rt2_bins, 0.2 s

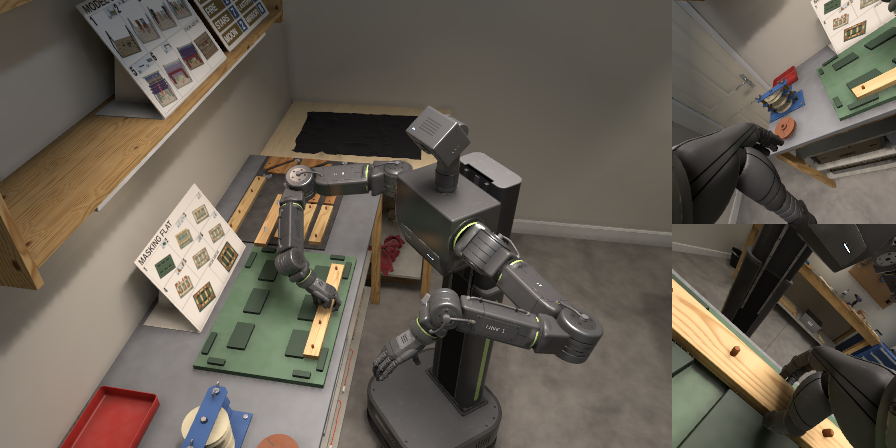R 403 -85 43, 1 -1 -100, -77 63 -1, 38, tips 13 13 105, 19 64 105, 5 64 105, -8 34 49, -17 32 45. L 421 332 224, 0 0 -100, -96 26 0, 81, tips 13 10 103, 18 -89 104, 3 -90 105, -11 -90 102, -24 -88 86. Base. Camera 896 991 1243, -36 -72 -60, -88 47 -3

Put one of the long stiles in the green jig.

0 128 128 127 128 128 128 181 126 107 136 129 139 131 128 138 131 128 128 128 128 128 128 128 128 128 128 128 128 0 128 128 128 128 128 128 128 128 128 128 128 128 128 128 128 128 128 128
